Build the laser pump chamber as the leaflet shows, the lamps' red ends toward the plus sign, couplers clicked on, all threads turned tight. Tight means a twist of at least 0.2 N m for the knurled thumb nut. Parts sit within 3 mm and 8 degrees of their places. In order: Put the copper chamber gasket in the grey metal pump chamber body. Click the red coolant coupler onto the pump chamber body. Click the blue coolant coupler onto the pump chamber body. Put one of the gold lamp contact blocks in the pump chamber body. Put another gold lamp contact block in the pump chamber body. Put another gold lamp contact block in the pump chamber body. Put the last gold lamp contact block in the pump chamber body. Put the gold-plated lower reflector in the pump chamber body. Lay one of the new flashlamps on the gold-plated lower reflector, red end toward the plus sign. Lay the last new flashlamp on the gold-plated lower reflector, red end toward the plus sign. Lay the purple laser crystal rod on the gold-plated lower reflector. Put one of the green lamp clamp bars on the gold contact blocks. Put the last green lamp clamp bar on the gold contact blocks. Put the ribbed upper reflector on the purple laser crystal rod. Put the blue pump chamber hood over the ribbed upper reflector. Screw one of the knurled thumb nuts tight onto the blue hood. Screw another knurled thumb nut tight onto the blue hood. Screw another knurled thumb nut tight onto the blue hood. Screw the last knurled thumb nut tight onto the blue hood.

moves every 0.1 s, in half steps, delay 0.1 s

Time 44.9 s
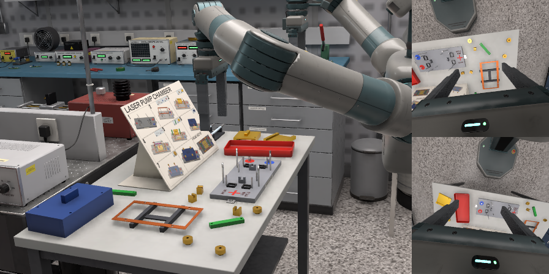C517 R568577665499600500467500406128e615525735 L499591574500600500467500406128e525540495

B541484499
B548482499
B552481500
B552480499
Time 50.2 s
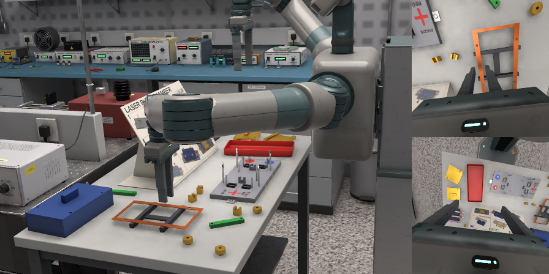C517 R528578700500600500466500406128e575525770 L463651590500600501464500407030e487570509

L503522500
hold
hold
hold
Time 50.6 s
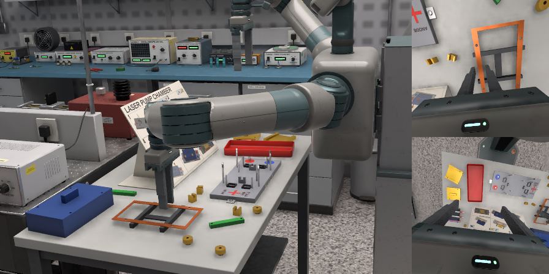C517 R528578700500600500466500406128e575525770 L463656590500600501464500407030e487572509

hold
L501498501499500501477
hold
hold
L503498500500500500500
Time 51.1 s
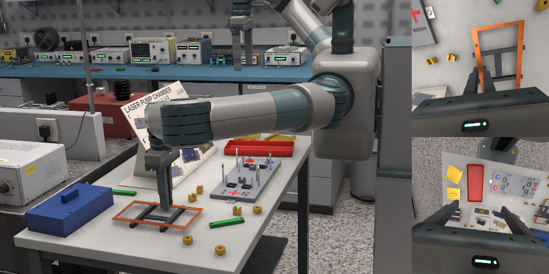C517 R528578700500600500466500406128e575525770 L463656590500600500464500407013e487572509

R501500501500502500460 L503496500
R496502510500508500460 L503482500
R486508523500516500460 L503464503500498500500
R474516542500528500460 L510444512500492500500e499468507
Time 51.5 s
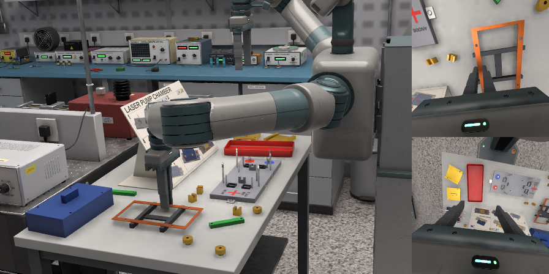C517 R528578700500600500465500406088e575526770 L463656590500600500464500407014e487572509

R462524560500538500460 L520432525499484501500e493460516
R448532578500552500480 L539428546499470501500
R436538594500562500500 L555430564497456500500
R429544604501570501500e505532521 L571438582499442499500
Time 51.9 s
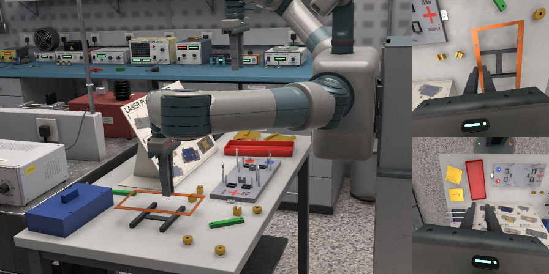C517 R522581708500600499448500415028e576529772 L466646593499600500471500404014e486567511

R423548609501574501500e502532518 L584444594500432500500
R421554609501576501500e495530514 L593448597500422500500
R419556608501576501500e486532512 L600452595500414500500
R416560605501576501500e479532508 L603456589501408499500
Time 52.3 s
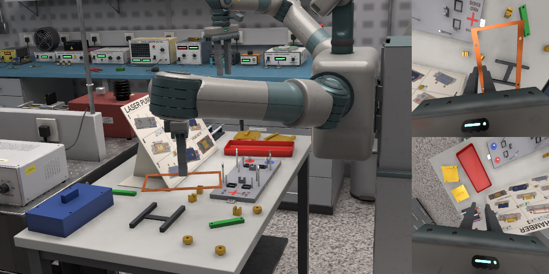C517 R510589725501600499419500441028e577534776 L477637607499600500506500400014e481559523

R415562604501576501500e470534505 L602462584501406499500
R415564601503574503500e465530499 L601470588501404499500
R415566601503574503500 L598478594501406499500
R415568598503574503500 L593490597501412499500e488440643
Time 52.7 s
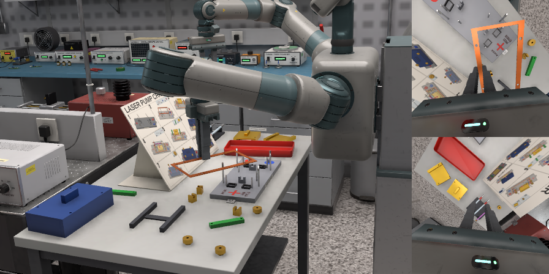C517 R496599741501600499402501479028e573539777 L493631621499600499554500416014e476549540

R413570597501574501500 L583500596501420499500
R413572594501574501500 L570512583500434500500
R413572591501576501500 L555520567501448499500
R413574588503576503500 L538528544501464499500
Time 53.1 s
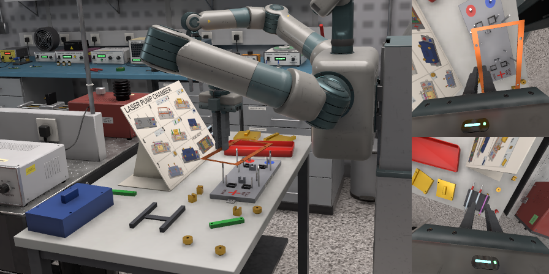C517 R482610757501600499402501520028e565545775 L506630636499600499586500448014e474540562

R414576587504574501500 L525532526501478499500
R417582581504570501500 L513524512501488499500
R424588574503564503500
R438590560503552503500e426562462
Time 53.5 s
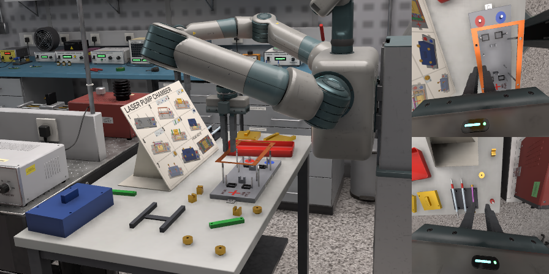C517 R468623772501600499418501557028e553553771 L511635642500600499593500463014e473540572

R453588546503540503500e437560468
R471574528503526503500e456548477
R482558513
R493536504501506501500
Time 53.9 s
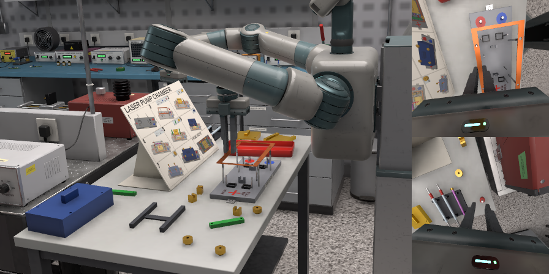C517 R460637781501600500435501576028e544562767 L511636643500600499593500464014e473540573

hold
hold
hold
R500498497
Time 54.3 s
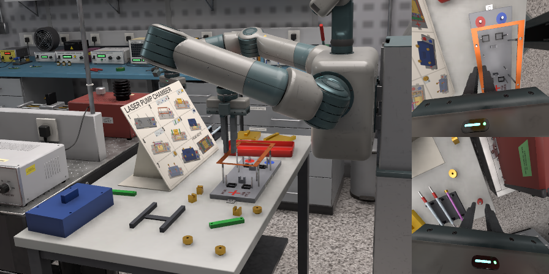C517 R459642782500600500437500578028e542564766 L511636643500600499593500464014e473541573

hold
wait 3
R504496496
R506494494 L501500496
hold
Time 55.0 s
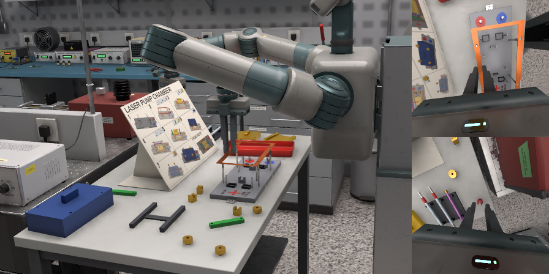C517 R459642781500600500437500578028e542564766 L511636643500600499593500464014e473541573

hold
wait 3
L501504496
L501508496
L501512496
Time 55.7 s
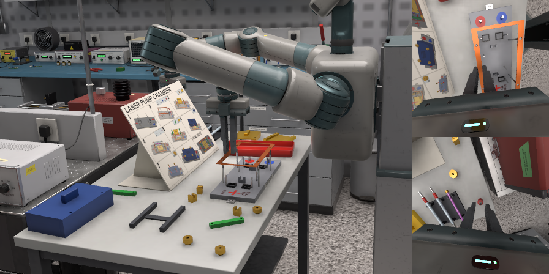C517 R459642781500600500437500578028e543564766 L511636642500600499593500464014e473541573

L500512497
L501512499
L501512499
L501512499
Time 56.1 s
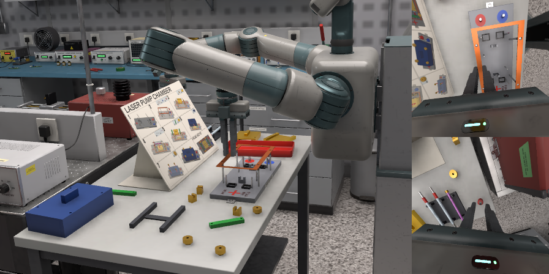C517 R459642781500600500437500578028e543564766 L511639642500600499593500464014e472542573

L503512497
L503512497e497506503
L503512497
L501512499
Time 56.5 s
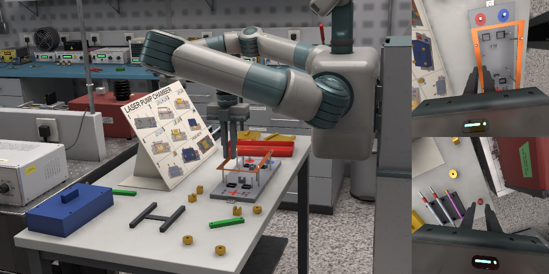C517 R459642781500600500437500578028e543564766 L511641642500600499593500464014e472544574

L501512499
L501514499
L503514497
L503514497
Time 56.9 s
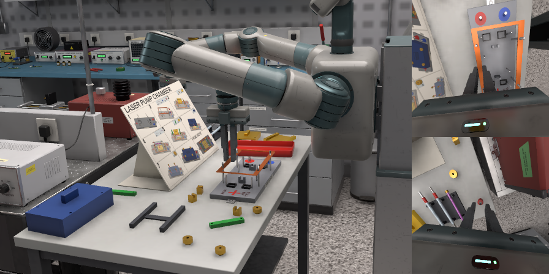C517 R459642781500600500437500578028e543564766 L511643642500600499593500464014e471545574

L503512497
L500512497
L500512497
L501512499
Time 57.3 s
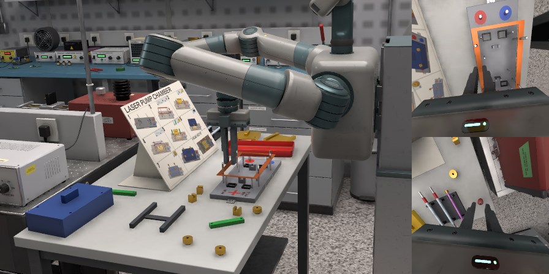C517 R459642781500600500437500578028e543564766 L511646642500600499593500464014e471547575

L501512499
L503512497
L503512497
L503512497
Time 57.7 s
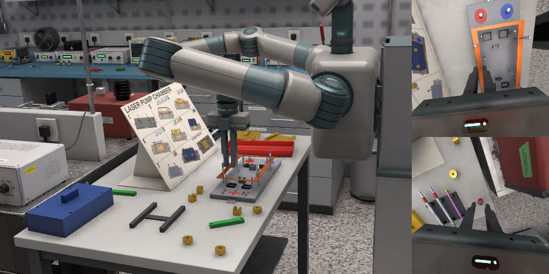C517 R459642781500600500437500578028e543564766 L511648642500600499593500464014e470548576

L501512499
L501514499
L501514499
L503514497
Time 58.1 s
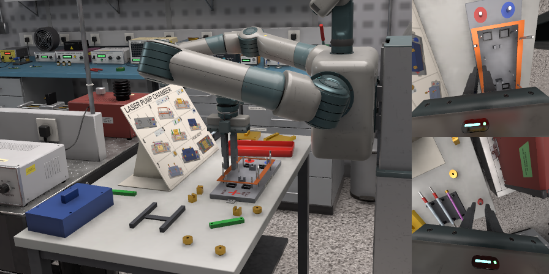C517 R459642781500600500437500578028e543564766 L511650642500600499593500464014e470550576

L503512497
L501512499
L501512499
L501512499
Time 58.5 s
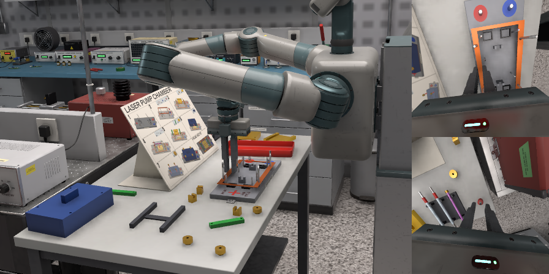C517 R459642781500600500437500578028e543564766 L511653642500600499593500464014e469552577

L501512499
L501512499
L501512499e497510503
Le499504501
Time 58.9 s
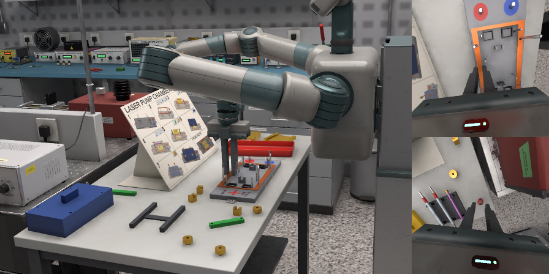C517 R459642781500600500437500578028e543564766 L511655642500600499593500464014e468554578

hold
L501498499
hold
hold
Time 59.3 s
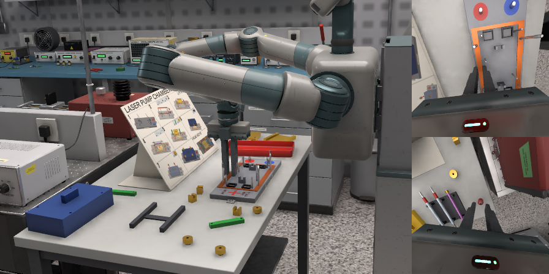C517 R459641781500600500437500578028e543564766 L511655642500600500593500464014e469554578

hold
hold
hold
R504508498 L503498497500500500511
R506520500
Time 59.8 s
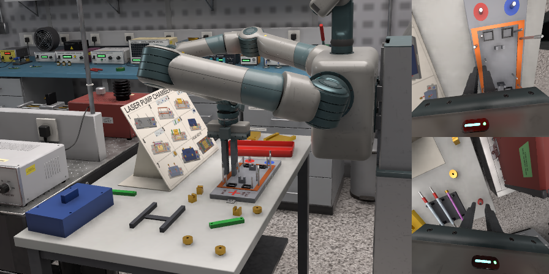C517 R459642781500600500437500578028e543564766 L511655642500600500593500464014e469553578

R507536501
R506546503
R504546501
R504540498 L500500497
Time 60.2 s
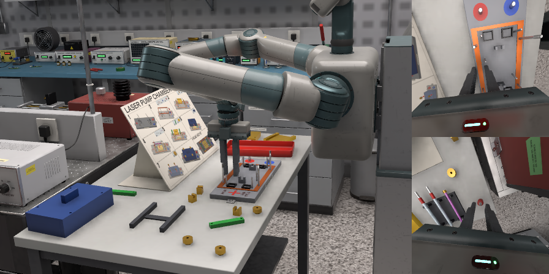C517 R459646782500600500437500578028e543566767 L511655642500600499593500464025e469553578

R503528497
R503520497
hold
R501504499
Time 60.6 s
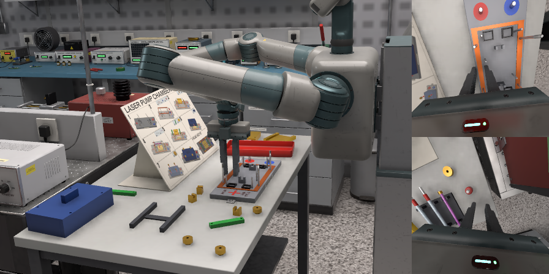C517 R460652782500600500437500578028e543569767 L511655642500600499593500464025e469553578

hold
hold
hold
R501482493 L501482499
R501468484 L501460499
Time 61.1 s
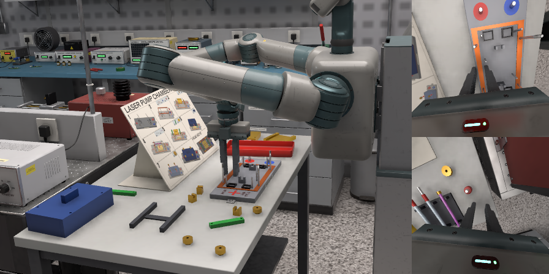C517 R460653782500600500437500578028e543570767 L511655642500600499593500464025e469553578

R499448466500502500500 L501430499
R497440448 L503410497
R497438436500504500500 L503406497
R496442435 L500412497
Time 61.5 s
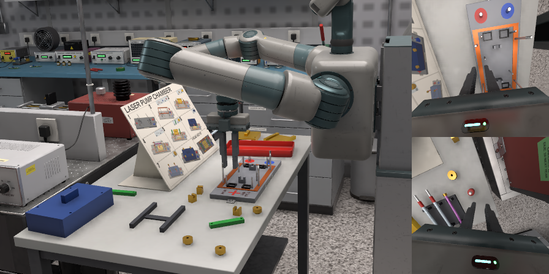C517 R459647778500600500437500578028e543566767 L511647642500600500593500464025e470548575

R497458445 L491428495500496500500
R498474456500498500500 L480444489500490500504
R501498470 L461458480500480500500e511480447
R501510482 L441468472500472500500
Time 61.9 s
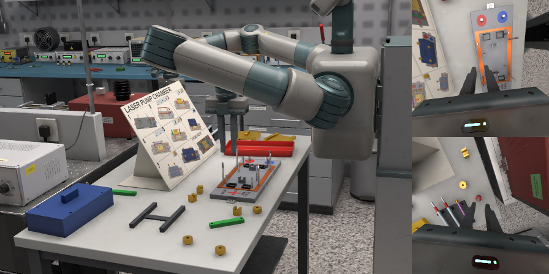C517 R458640769500600500438500579028e543561766 L510634642500600500594500465029e473541570

R503514489 L423478462500462500500
L410486455500456500500
R501502496 L400494451500452500500
L396498450501450501500
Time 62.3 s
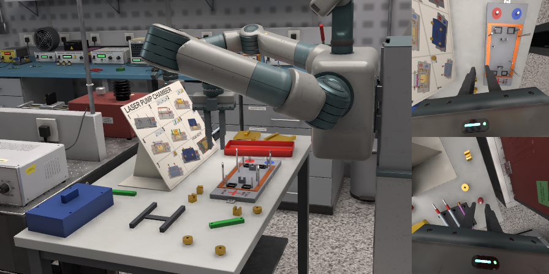C517 R458642767500600500438500578028e543562766 L499630637500600500599500483029e475540559

L393502447499450501500e507520426
L390502445500450503500e510518435
L387502442499450501500e510518440
L385502441500448503500e510520443
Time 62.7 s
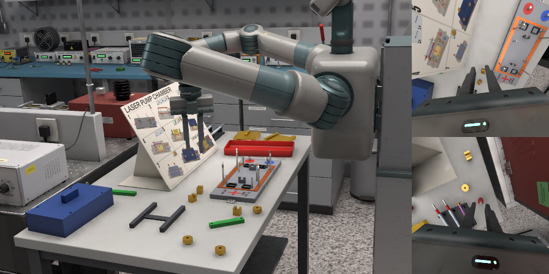C517 R458642767500600500438500578028e543562766 L482630629501600500599499511029e476543546

L382502438499448501500e509522450
L380502435500450503500e509522456
L377502432500450500500e508522460
L372502431499450501500
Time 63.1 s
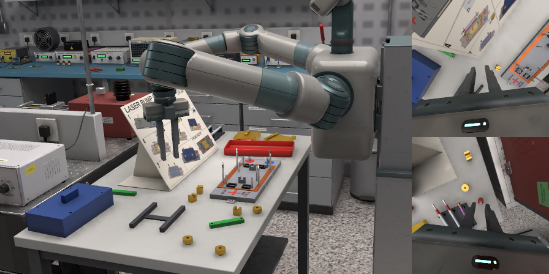C517 R458642767500600500438500578028e543562766 L463631619501600500592500538029e478546537

L370504437499452501500
L366506447500454503500
L365508468500458503500
L365512488500462503500
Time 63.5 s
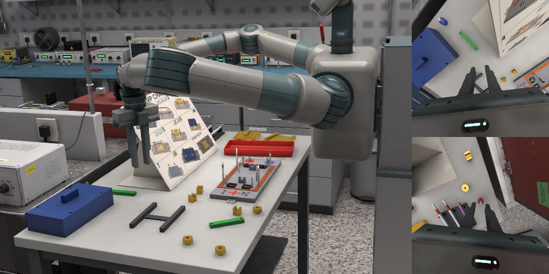C517 R458642767500600500438500578028e543562766 L442632609501600500579499562029e478550533

L372514516500468503500e462522583
L376518540500474503500e459524607
L384522564500482503500
L389524579500488503500
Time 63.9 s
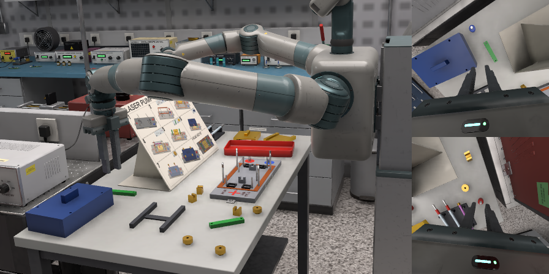C517 R458642767500600500438500578028e543562766 L421634609501600500565499576029e473553543

L400528584500492503500
L413528580500494503500
L436528564500496503500
L456526546500496503500
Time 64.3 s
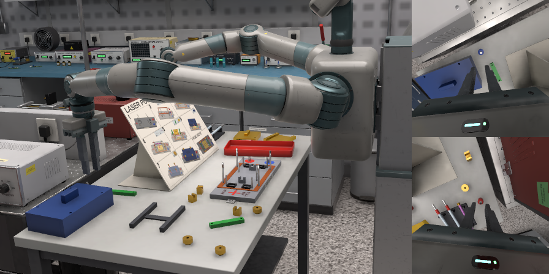C517 R458642767500600500438500578028e543562766 L404638620501600500560499580029e467560564

L477518527
hold
hold
hold
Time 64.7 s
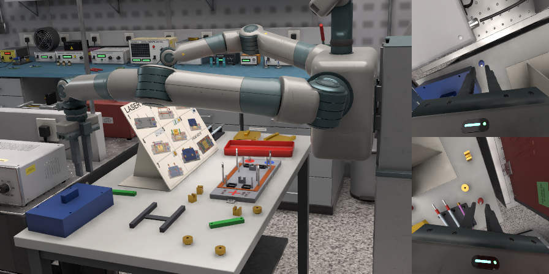C517 R458642767500600500438500578028e543562766 L398642626501600500559500581029e466565575

hold
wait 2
L504498501
R503498500
hold
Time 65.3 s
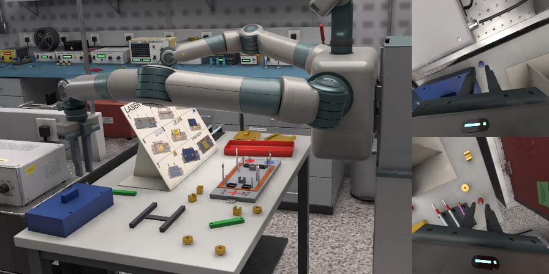C517 R458642767500600500438500578028e543562766 L398642627500600500559500581029e466565575

hold
hold
hold
R501510499
R501522499
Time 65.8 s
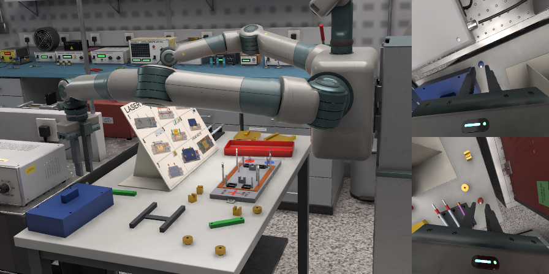C517 R458642767500600500438500578028e543562766 L398642627500600500559500581029e466565575

R501536499e487520493
R501544499e487522493
R501544499
R501538499
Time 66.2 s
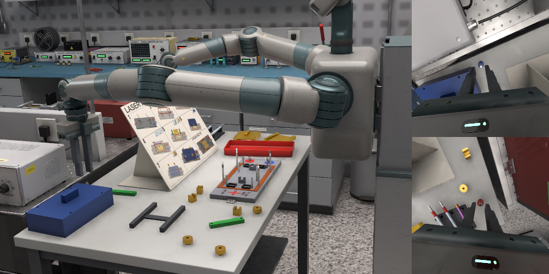C517 R458648767500600500438500578028e543564766 L398642627500600500559500581029e466565575

R501528499
R503520500
hold
R501504499
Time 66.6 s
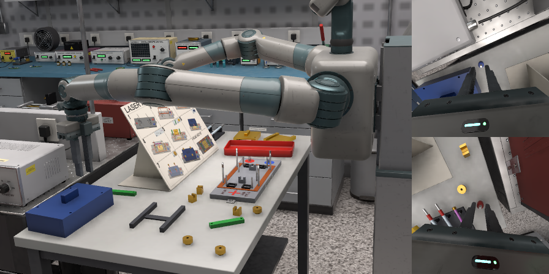C517 R458653767500600500438500578028e542566766 L398642627500600500559500581029e466565575

hold
hold
hold
R504498498500500500472
hold
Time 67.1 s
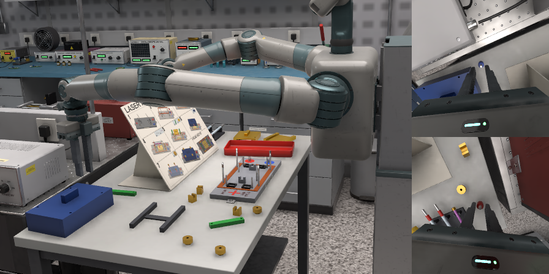C517 R458653767500600500438500578028e542567766 L398642627500600500559500581029e466565575

hold
hold
R501494499
R501480499
R504458496
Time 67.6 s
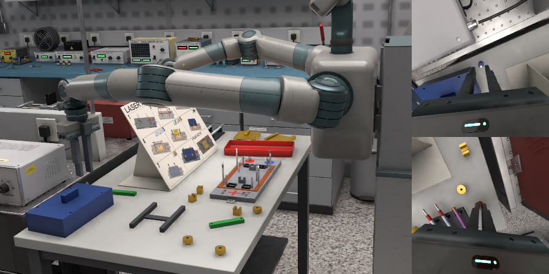C517 R458653767500600500438500578008e542567766 L398642627500600500559500581029e466565575

R512432490
R524412481500498500500
R543404466
R561406453500496500500
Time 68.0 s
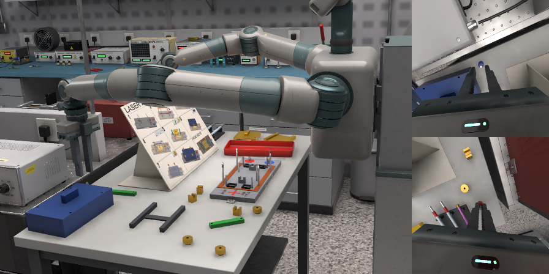C517 R459645766500600500437500578008e544562767 L398642627500600500559500581029e466565575

R582420437500496500500e563440527
R597434424499496499500e571444529
R608450413499496499500e570452528
R612462405499496499500e564460525
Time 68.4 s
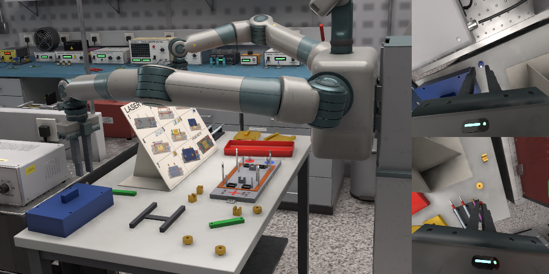C517 R470632758499600501436499577008e555552772 L398642627500600500559500581029e466565575

R612468400499496499500e558466520
R608470396e548468513
R601468389e533468503
R591466385500502497500e517464494
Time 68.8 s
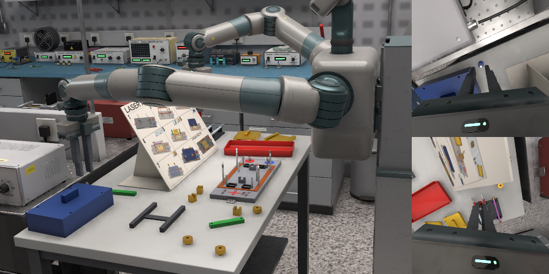C517 R487626742499600501434499575008e566545776 L398642627500600500559500581029e466565575

R582466376500506497500e501460482
R573468371499508499500e488458472
R572474367e478456465
R572478367499504499500e472454460
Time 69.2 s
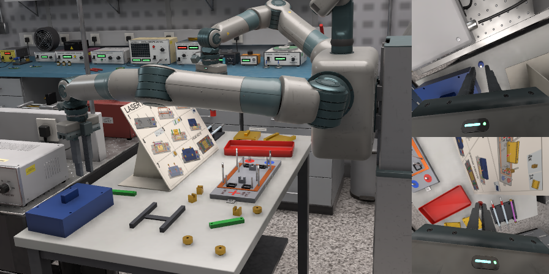C517 R501621724499600501436499577008e568538774 L398642627500600500559500581029e466565575

R575480367e466454454
R575484367e462452447
R576490368
R576502371
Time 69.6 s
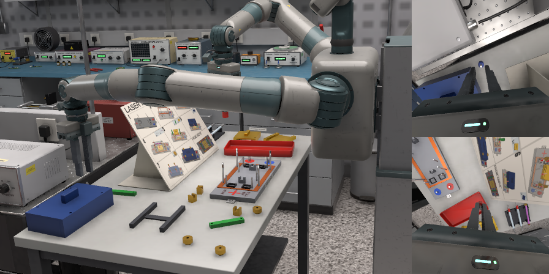C517 R512617703499600501437499578008e564530767 L398642627500600500559500581029e466565576

R571520379
R565540391
R554568408e425496434
R543590425e418516438
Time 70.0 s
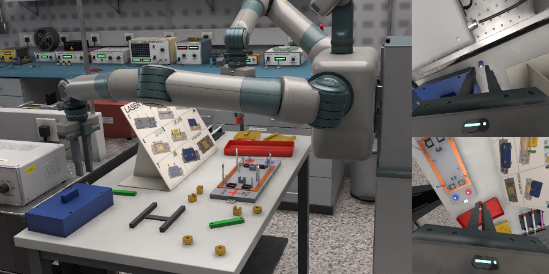C517 R523620684499600501437499578008e556524756 L398642627500600500559500581029e466565576

R531602447e418534450
R522604466e424548461
R515590481e439548475
R508568491
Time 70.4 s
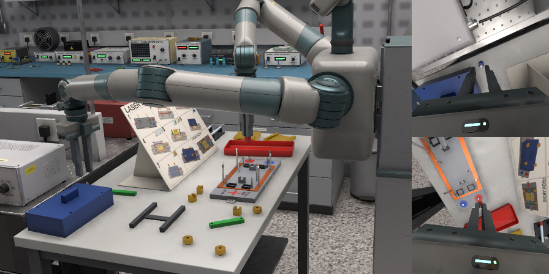C517 R528635674500600501437499578008e543527747 L398642627500600500559500581029e466565576

R506542497
hold
hold
hold
